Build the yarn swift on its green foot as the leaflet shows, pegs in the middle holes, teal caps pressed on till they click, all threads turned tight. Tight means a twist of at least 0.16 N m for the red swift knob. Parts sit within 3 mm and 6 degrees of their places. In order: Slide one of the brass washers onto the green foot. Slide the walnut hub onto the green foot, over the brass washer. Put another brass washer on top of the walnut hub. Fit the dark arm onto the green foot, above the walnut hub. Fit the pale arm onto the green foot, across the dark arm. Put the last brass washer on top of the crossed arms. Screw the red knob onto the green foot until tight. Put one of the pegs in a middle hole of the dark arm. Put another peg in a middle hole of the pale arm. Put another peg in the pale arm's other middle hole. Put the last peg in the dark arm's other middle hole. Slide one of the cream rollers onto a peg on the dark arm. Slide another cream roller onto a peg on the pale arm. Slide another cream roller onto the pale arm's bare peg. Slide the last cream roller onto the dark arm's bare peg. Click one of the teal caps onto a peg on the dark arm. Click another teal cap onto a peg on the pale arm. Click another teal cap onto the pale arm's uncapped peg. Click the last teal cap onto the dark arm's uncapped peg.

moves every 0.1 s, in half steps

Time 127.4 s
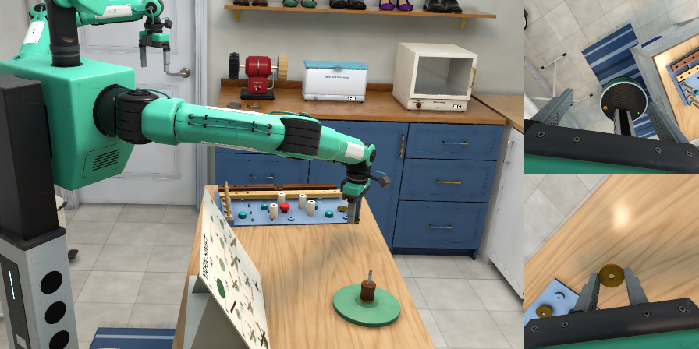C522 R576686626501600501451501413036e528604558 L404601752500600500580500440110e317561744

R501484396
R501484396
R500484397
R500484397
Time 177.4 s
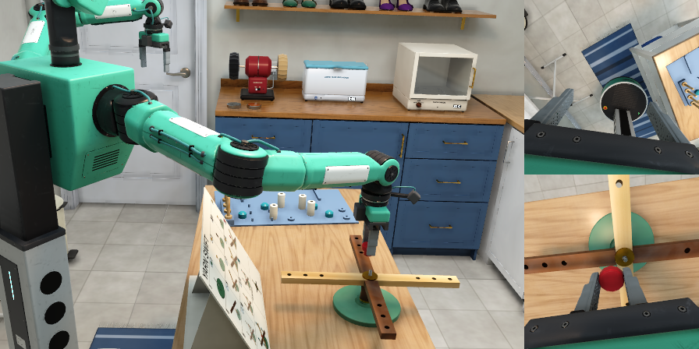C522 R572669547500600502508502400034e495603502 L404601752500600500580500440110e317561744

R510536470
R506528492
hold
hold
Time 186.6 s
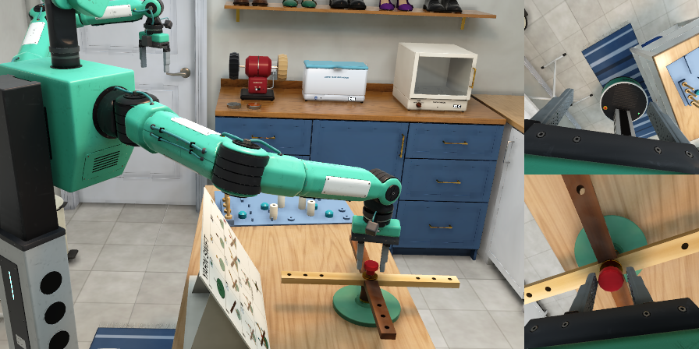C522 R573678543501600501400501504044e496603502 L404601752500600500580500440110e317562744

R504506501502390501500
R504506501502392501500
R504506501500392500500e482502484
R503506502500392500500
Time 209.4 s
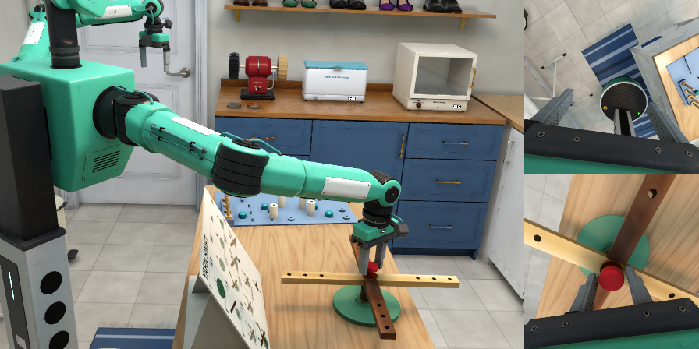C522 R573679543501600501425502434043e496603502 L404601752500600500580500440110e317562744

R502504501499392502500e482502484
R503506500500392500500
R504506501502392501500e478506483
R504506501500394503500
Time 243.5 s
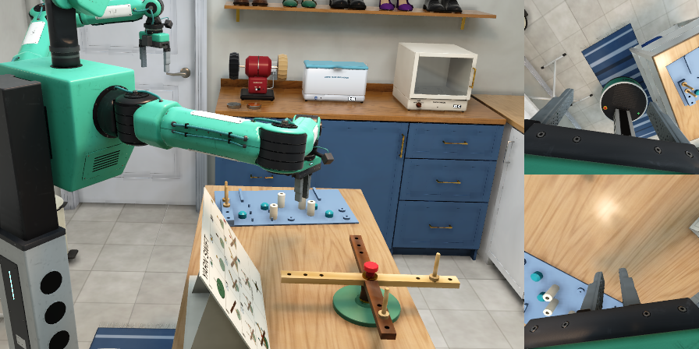C522 R532666620501600501437501422023e518600530 L404601752500600500580500440110e317561744

R420518575499488502500
R422516576499490502500
R420516580502490501500
R422516579502490501500e530494590
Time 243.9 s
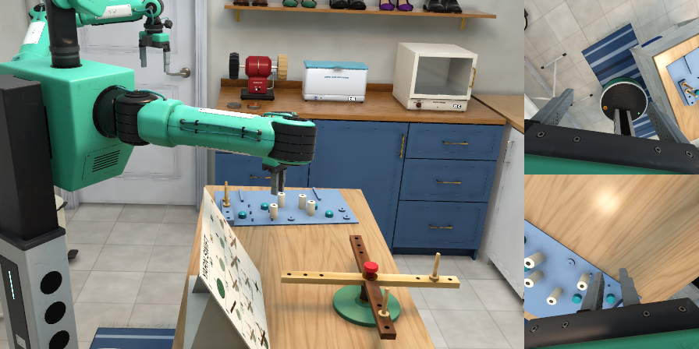C522 R515669637500600501443501418023e525601545 L404601752500600500580500440110e317561744

R421516578502490501500e527492601
R422514576502490501500e522494604
R419516577500490503500
R424516578502490501500
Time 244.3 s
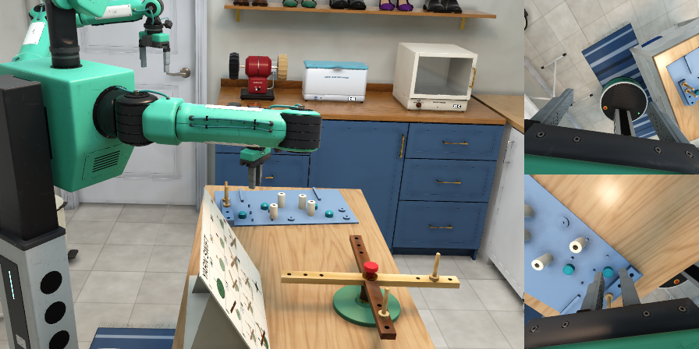C522 R498672653500600501450501414023e529601566 L404601752500600500580500440110e317562744

R422516576500490500500
R423516575500490500500
R428518571502490501500e489500617
R446524555502492501500
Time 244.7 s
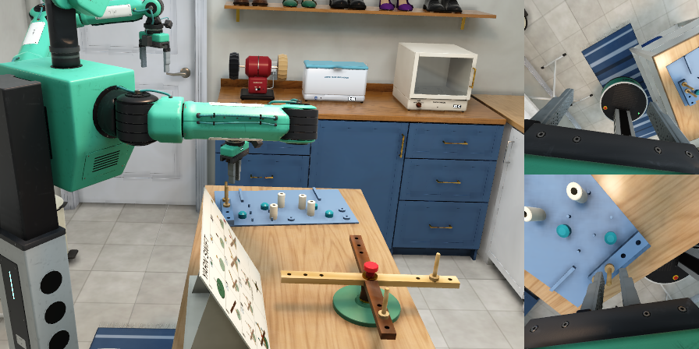C522 R481675669500600501456501410023e529604590 L404601752500600500580500440110e317561744

R469526534
R488520513
hold
R503504500
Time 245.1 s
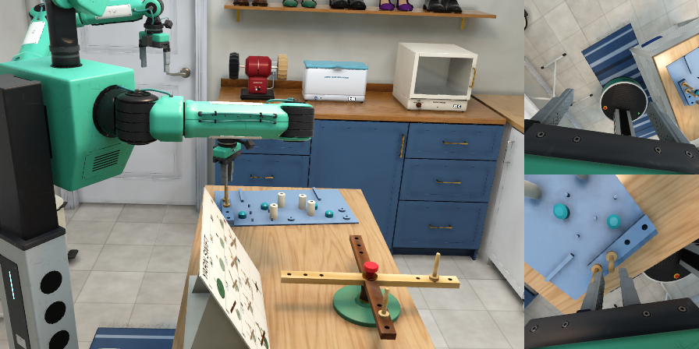C522 R476678674500600501458501409023e528606596 L404601752500600500580500440110e317561744

hold
hold
hold
R503502502
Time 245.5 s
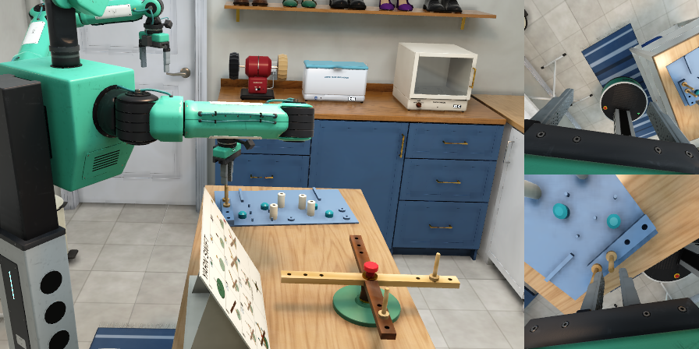C522 R476678674500600501458501409023e528606596 L404601752500600500580500440110e317561744

R503502502
hold
hold
R503532500
R503560500
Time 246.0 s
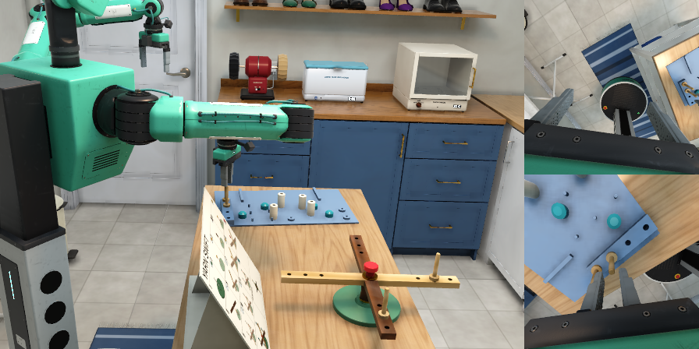C522 R476682674500600501458501409023e528607597 L404601752500600500580500440110e317561744

R502568501
R503558502500498500500
R504536501
hold
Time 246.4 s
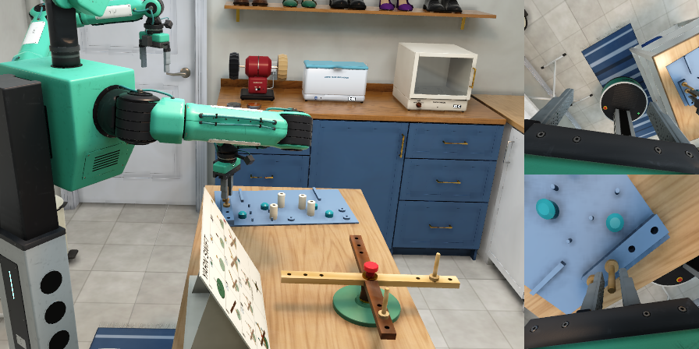C522 R476691674500600501458501409023e527612598 L404601752500600500580500440110e317561744

hold
R502502501500500500477
hold
hold
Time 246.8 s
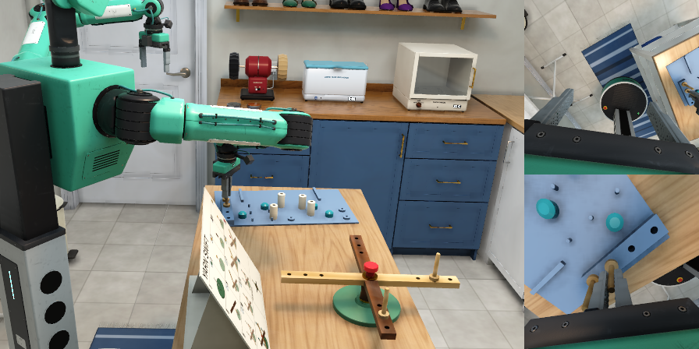C522 R476691674500600501458501409009e527612598 L404601752500600500580500440110e317561744

hold
R503504500
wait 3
R504476501
R506446495e504460501
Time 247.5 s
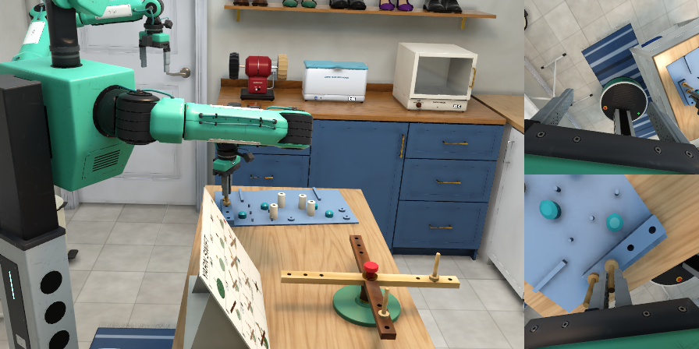C522 R477687674500600501458501409009e527611598 L404601752500600500580500440110e317561744

R517432470e509450474
R530436440
R543456417
R550478405
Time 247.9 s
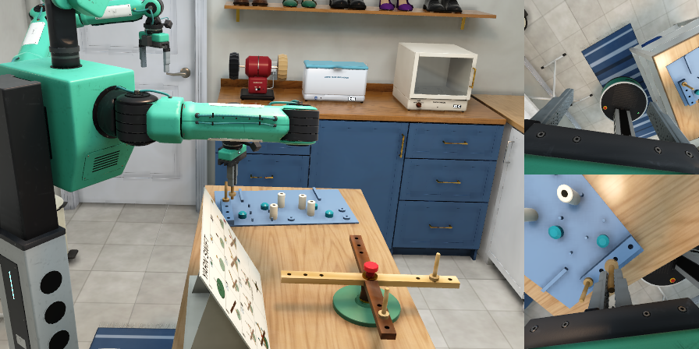C522 R483675660501600502458502409009e530604583 L404601752500600500580500440110e317562744

R552490399
R550494400
R549496399
R549496399e473486379
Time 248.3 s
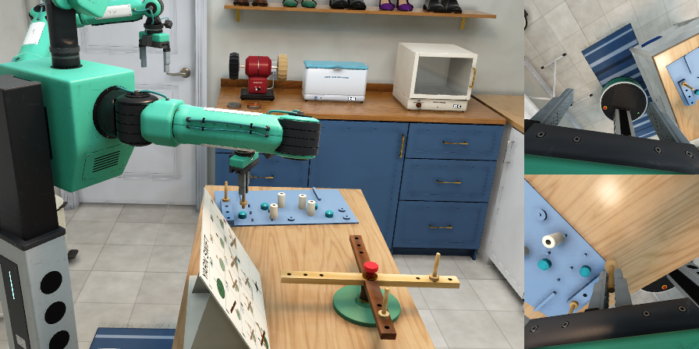C522 R492673638500600501458501409009e527603555 L404601752500600500580500440110e317562744

R550494397499500502500
R552494399
R550496400
R550496400
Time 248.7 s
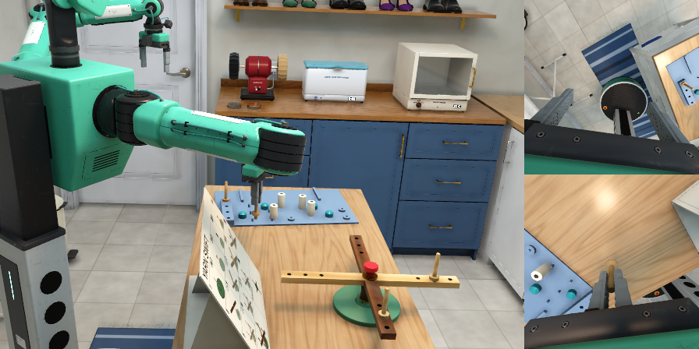C522 R502671616500600502459501409009e516601527 L404601752500600500580500440110e317561744

R550496400
R550494400e416506396
R552494399e412506404
R552496399e410506414
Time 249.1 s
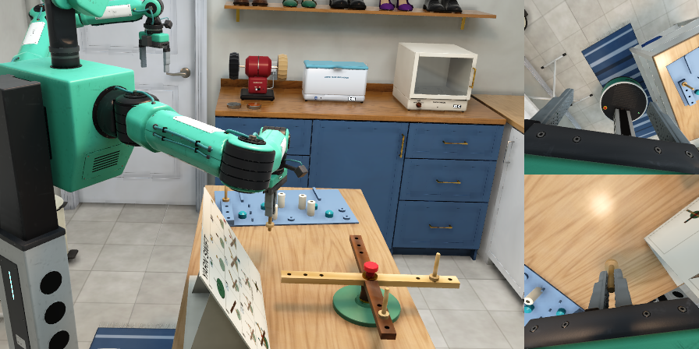C522 R513669594500600502459501409009e499602506 L404601752500600500580500440110e317562744

R549496399e410504424
R550496397e408504430
R550496400e413504442
R552496399e416506449
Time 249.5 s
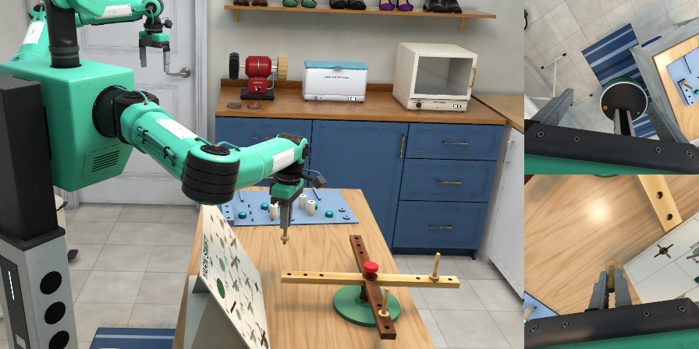C522 R522667572500600502459501409009e482602492 L404601752500600500580500440110e317561744

R552496399e421502455
R552494399e426498462
R550496400e435502470
R547500408e444498475
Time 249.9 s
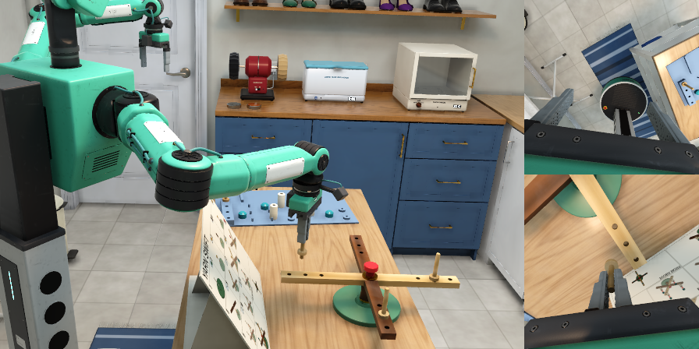C522 R532665550500600502458501409009e470603486 L404600752500600500580500440110e317562744

R536512429e458496483
R525520454e465504486
R514514481
hold
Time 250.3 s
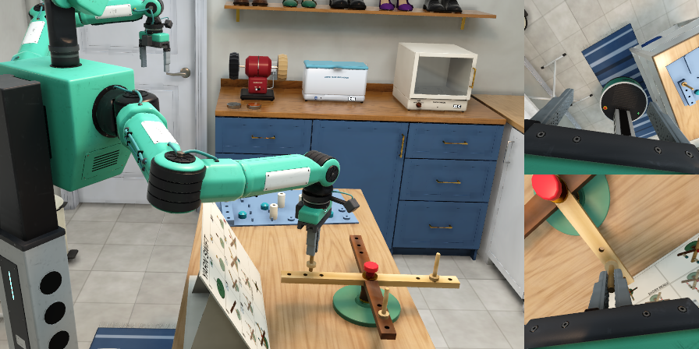C522 R536668541500600501458501409009e467603485 L404601752500600500580500440110e317561744

hold
hold
R495508504
R485514506
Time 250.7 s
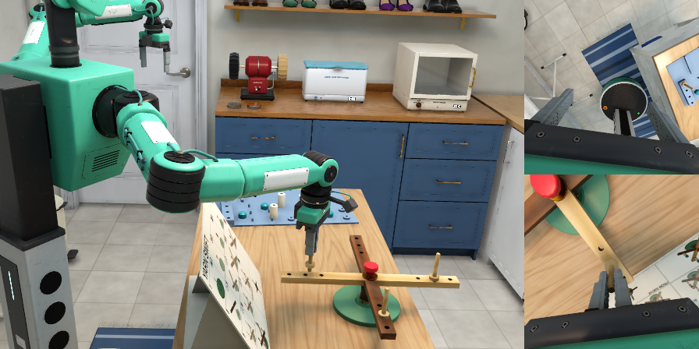C522 R535668542500600501458501409009e467603485 L404601752500600500580500440110e317561744

R488516506
R495514504
R500516503
R502518501
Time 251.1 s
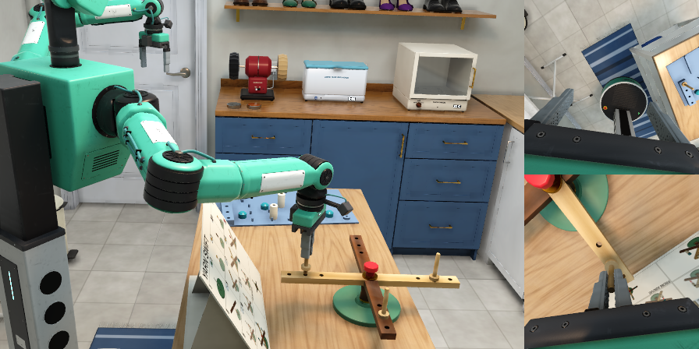C522 R533671543500600501458501409009e466603484 L404601752500600500580500440110e317561744

R503526500
R503530500
R504522501
hold
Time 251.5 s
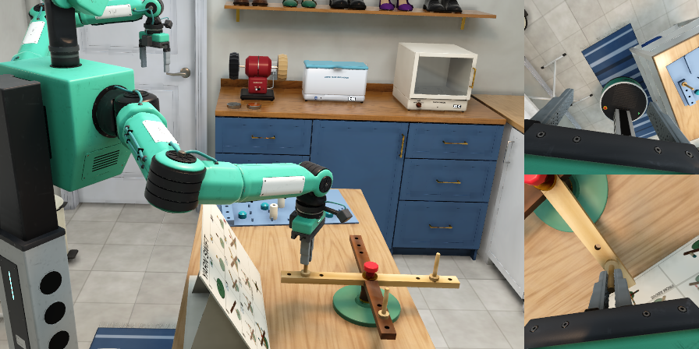C522 R533675542500600501458501409009e467603485 L404601752500600500580500440110e317561744

hold
hold
R503504500500500500514
hold
hold
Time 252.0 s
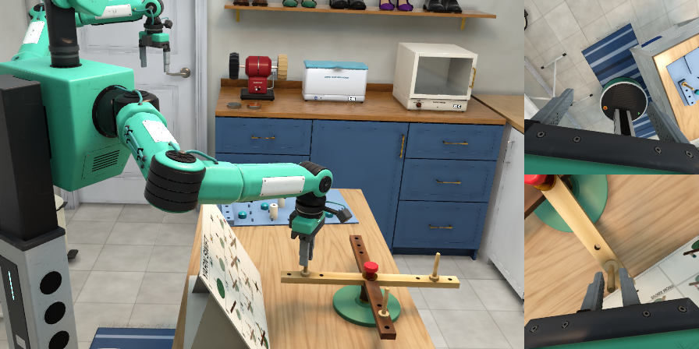C522 R533675542500600501458501409023e467603485 L404601752500600500580500440110e317561744

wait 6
R504506501
hold
hold
hold
R504476501e473500489
R503446502e468502489
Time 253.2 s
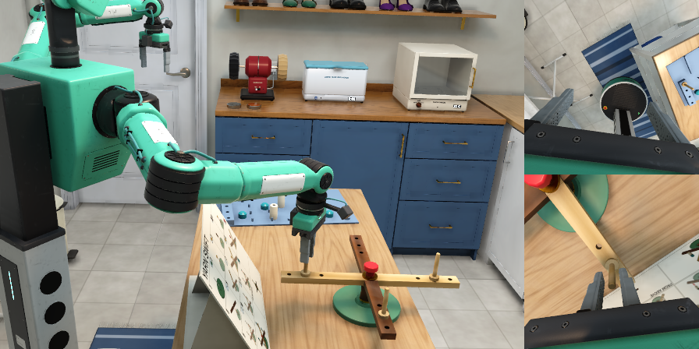C522 R533671542500600501458501409023e466603484 L404601752500600500580500440110e317562744

R500424507e471496488 Le472504497
R494416521e480492493
R483434550
R472460579
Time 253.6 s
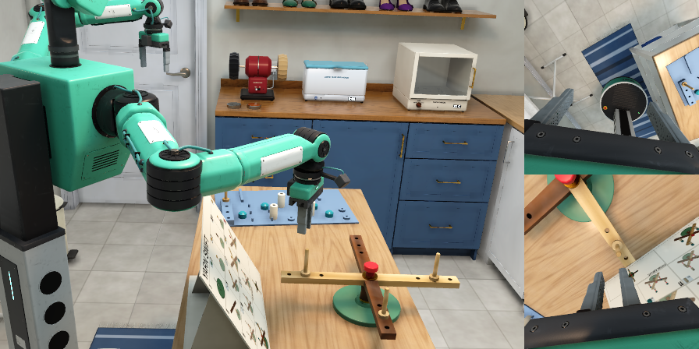C522 R530655550501600501458501409023e466602484 L404601752500600500580500440110e317562744

R466492595e526496509
R462510599e535500517
R462518599e543502523
R461520601e551500529
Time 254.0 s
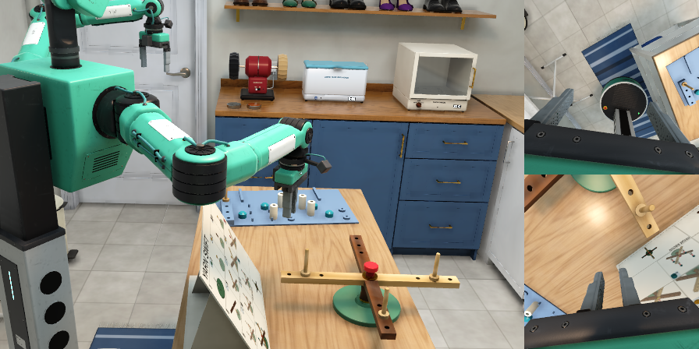C522 R522656571500600500458501409023e477601489 L404601752500600500580500440110e318562744

R462520599e559498537
R462520599e563500543
R461522601
R461520601
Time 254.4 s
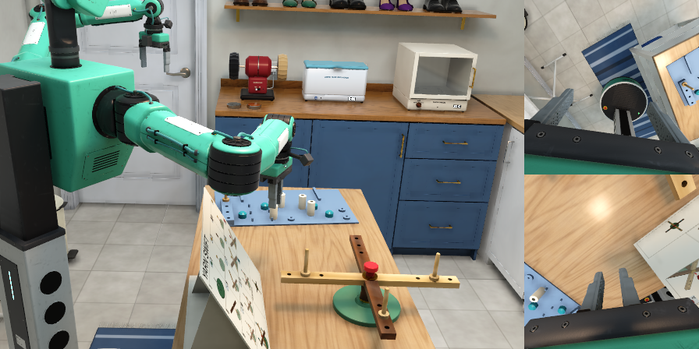C522 R513659592500600501458501409023e493601500 L404601752500600500580500440110e317562744

R461520601
R461520601
R461520601
R461520598
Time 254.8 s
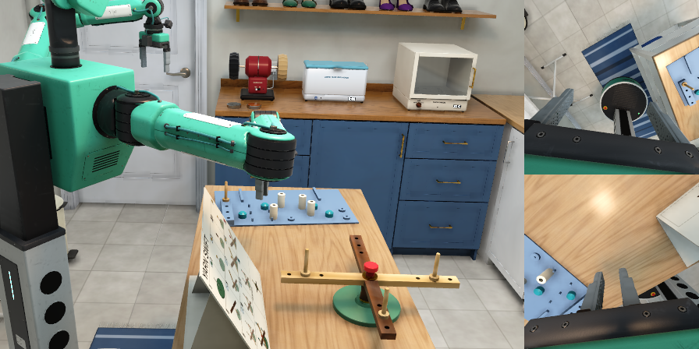C522 R504663614500600500458500409023e511601519 L404601752500600500580500440110e317562744

R462520599
R462520599e562500620
R461520601e553498628
R462520599e544498631
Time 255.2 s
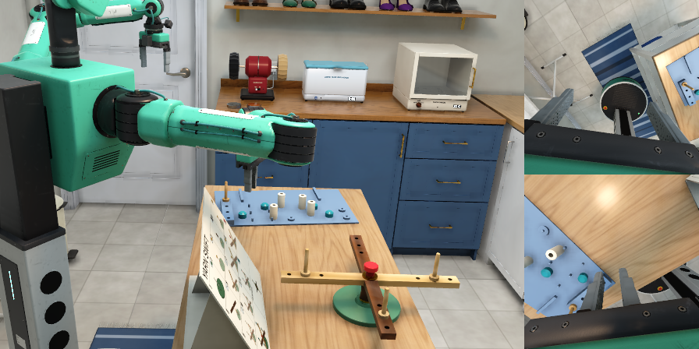C522 R495666635500600500458500409023e524602543 L404601752500600500580500440110e317562744

R461522601
R461520598
R460520600
R462518599
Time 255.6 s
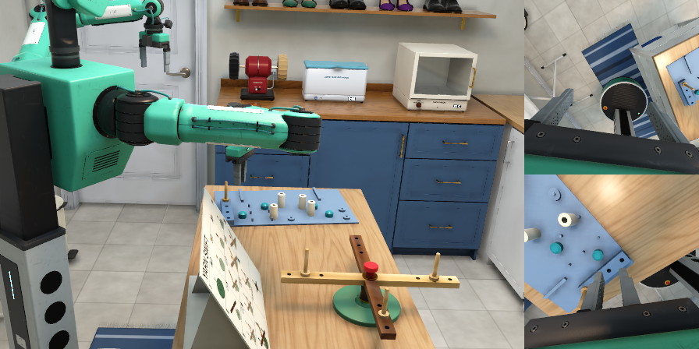C522 R487670656500600500458500409023e530604570 L404601752500600500580500440110e317562744

R462520599
R460520600
R463520595e481500624
R465522589
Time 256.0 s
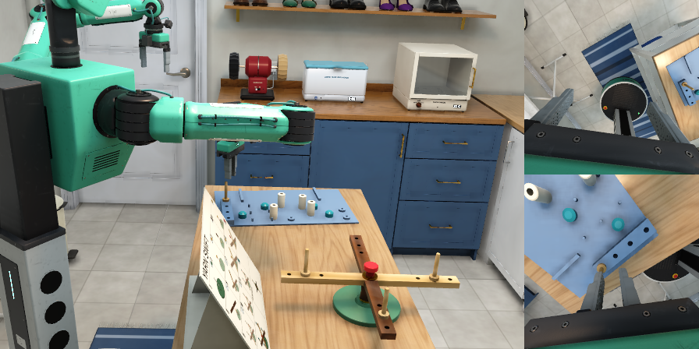C522 R478673677500600500458500409023e528607595 L404601752500600500580500440110e317562744

R475528566
R484530541
R497520518
hold
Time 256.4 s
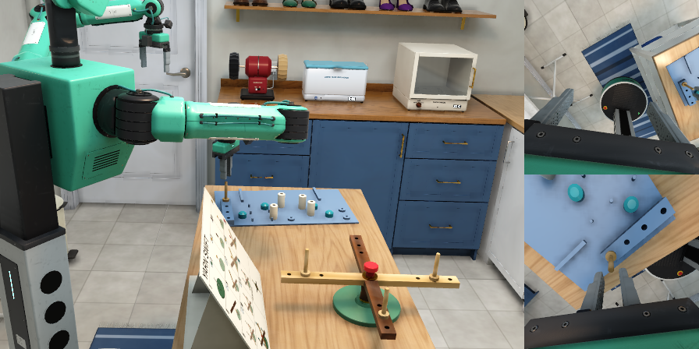C522 R475678685500600500458500409023e525610606 L404601752500600500580500440110e317561744

R504504501
hold
R503508502
R503532502
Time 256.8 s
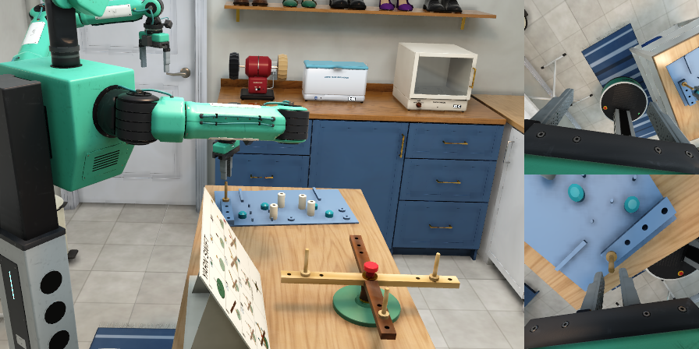C522 R475678685500600501458501409023e525610606 L404601752500600500580500440110e317562744

R503558500
R504568498
R504558501
R503536500
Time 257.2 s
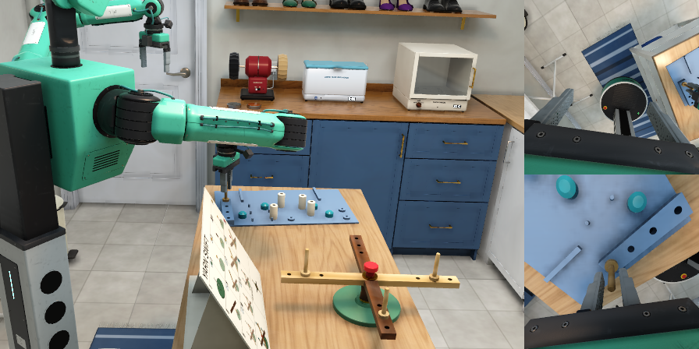C522 R475691685500600501458500409023e524616607 L404601752500600500580500440110e317562744

hold
hold
R503502502500500500477
hold
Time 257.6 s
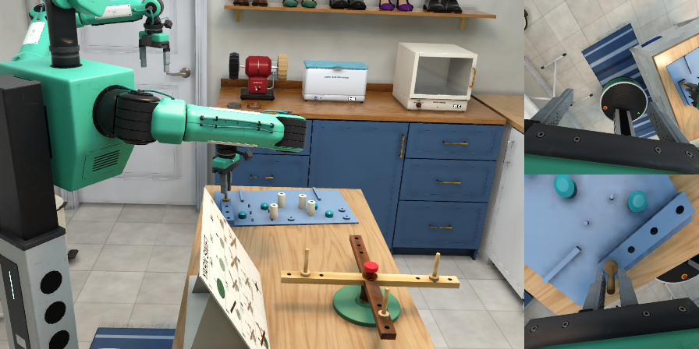C522 R475691685500600501458501409010e524617607 L404601752500600500580500440110e317562744

hold
hold
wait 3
R503476500
R508446496
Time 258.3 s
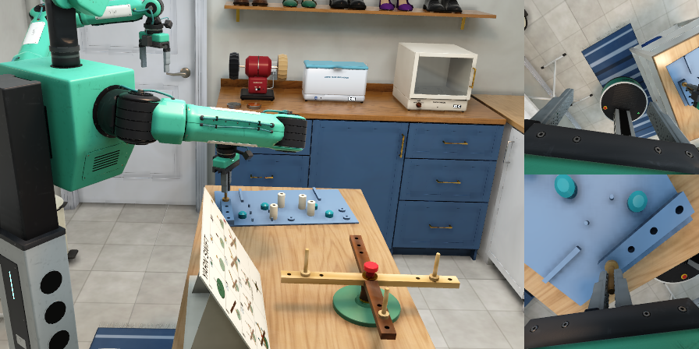C522 R475689685500600501458501409009e524616607 L404601752500600500580500440110e317562744

R528432476
R551436453500502500500
R570454435e521460423
R578478426e518470410
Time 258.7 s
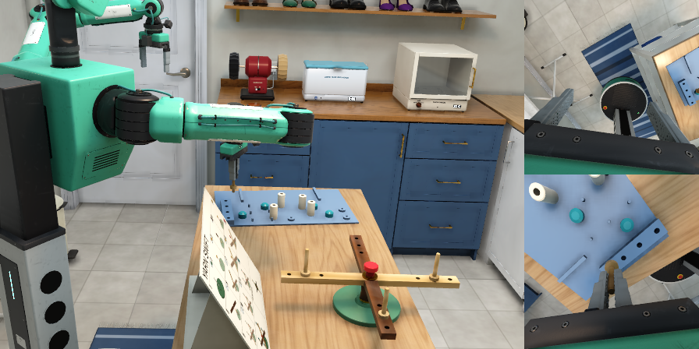C522 R484675676500600502458502409009e528608593 L404601752500600500580500440110e317562744

R582492422e512476404
R582494422e506476406
R581496423
R582494422
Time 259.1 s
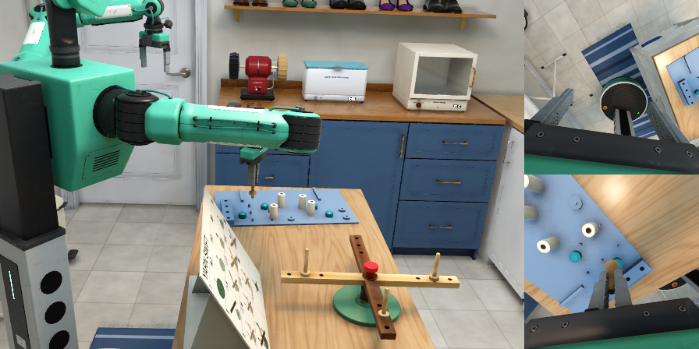C522 R500673659500600502458502409009e530605570 L404601752500600500580500440110e317562744

R583496420
R582496422
R581496423
R581494423
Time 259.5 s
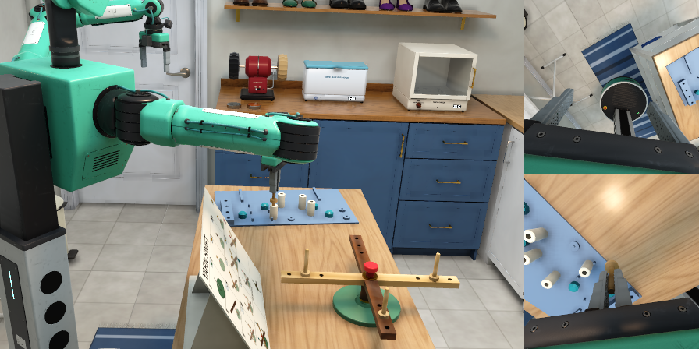C522 R517671641500600502458502409009e526603550 L404601752500600500580500440110e317562744

R582494422
R582496422
R585496421
R584496423
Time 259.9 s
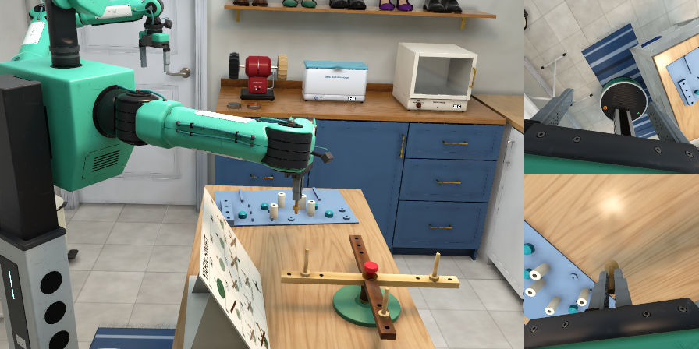C522 R534669624500600502458502409009e520602534 L404601752500600500580500440110e317562744

R582496422
R582496422
R581494423
R582494422
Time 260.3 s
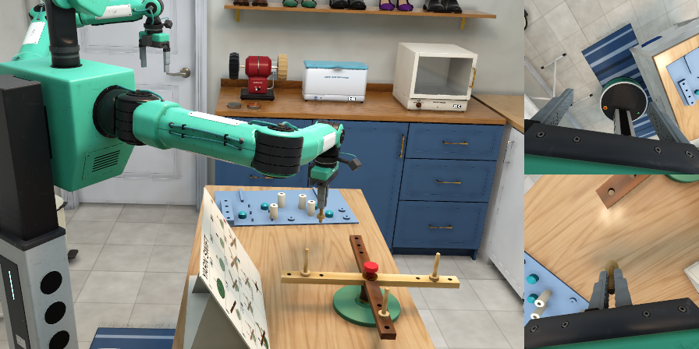C522 R551667607500600502458502409009e514601524 L404601752500600500580500440110e317562744

R582496422
R582496422
R581498423
R577500428
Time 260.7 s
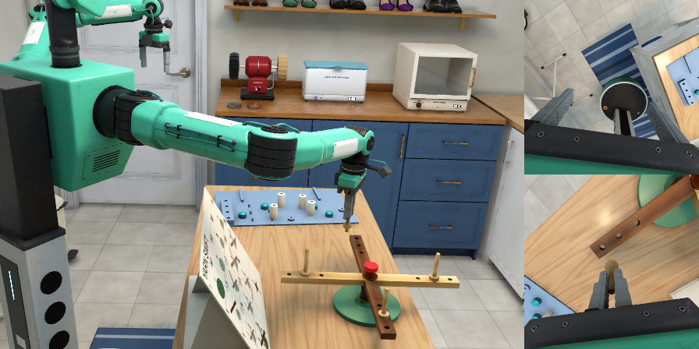C522 R567665590500600502458502409009e511600519 L404601752500600500580500440110e317562744

R559510445
R539520465
R519518484
hold
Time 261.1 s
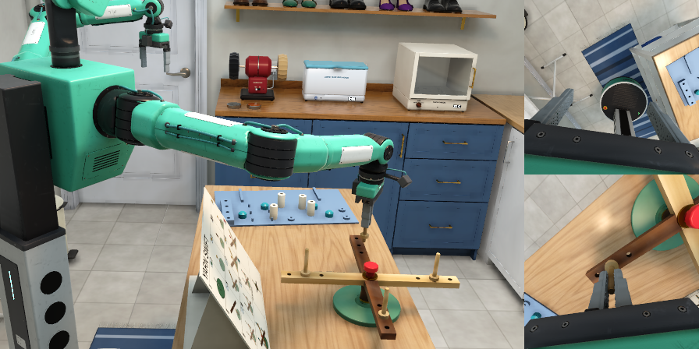C522 R576667581500600501458502409009e511600519 L404601752500600500580500440110e317562744

hold
hold
R495508506
R486514509
